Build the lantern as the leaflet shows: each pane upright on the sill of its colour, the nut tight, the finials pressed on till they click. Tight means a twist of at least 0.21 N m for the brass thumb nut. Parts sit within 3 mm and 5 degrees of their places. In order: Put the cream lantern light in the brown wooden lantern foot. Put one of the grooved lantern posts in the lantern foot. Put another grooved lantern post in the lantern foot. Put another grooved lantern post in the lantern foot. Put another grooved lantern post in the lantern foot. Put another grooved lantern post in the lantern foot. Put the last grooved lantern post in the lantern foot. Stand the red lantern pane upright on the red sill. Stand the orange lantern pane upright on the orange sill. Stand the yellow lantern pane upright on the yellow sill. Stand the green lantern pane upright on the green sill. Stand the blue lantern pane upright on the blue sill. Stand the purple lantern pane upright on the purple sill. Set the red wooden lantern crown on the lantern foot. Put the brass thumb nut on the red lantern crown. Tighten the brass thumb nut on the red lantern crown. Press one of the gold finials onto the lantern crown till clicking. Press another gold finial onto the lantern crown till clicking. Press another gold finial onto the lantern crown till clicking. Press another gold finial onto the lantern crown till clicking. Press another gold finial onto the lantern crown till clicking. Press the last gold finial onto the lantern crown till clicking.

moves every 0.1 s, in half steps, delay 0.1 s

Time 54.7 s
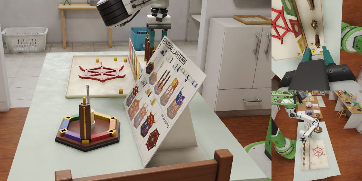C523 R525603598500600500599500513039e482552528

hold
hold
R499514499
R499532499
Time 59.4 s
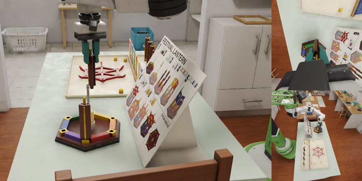C523 R460596516501600500591499542022e520530457

R464514400500492500500
R464516400499492501500
R467518400499492501500
R467520402499492501500e512500495
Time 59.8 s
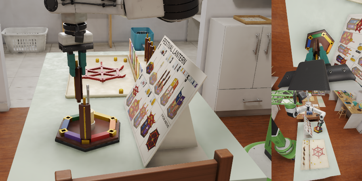C523 R454599497501600500589499547022e524531455

R468526410499494501500e504502499
R473530421499494501500e497506503
R483534453
R494534484
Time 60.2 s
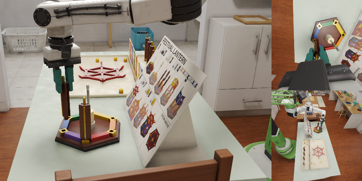C523 R447604477500600500586500551022e525532455

R500522500500500500500
hold
hold
hold
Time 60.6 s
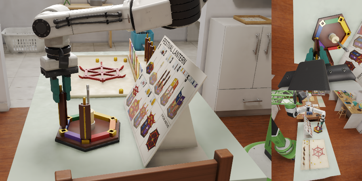C523 R446609475500600500586500552022e525535456

hold
R500504503499498501500
R498508504497496500500
R500510503
R500508500
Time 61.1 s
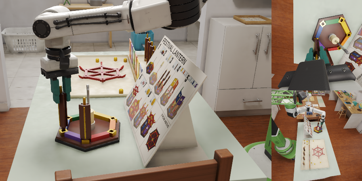C523 R446611475500600499585500553022e524535456

R500510500
R500512500
R500514500
R500514500
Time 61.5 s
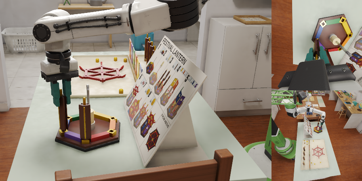C523 R446613475500600499585500553022e524537457

hold
R501502501
hold
hold
